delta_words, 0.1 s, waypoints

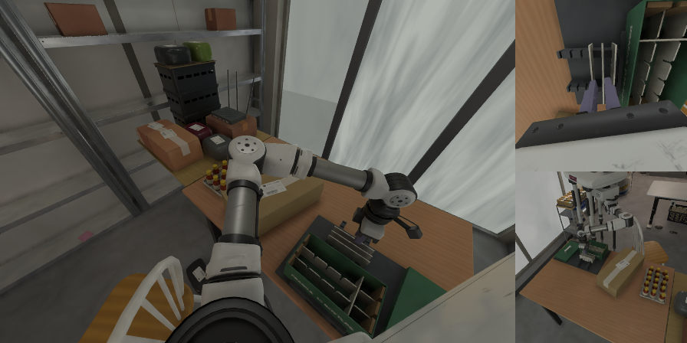R 326 525 275, 0 100 -1, -51 0 -86, 14. Base. Head -21 41. Camera 668, 0 66 75, 100 0 0

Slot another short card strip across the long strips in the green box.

R right 6 down 8 away 18 cw 11 B500500500 E501500
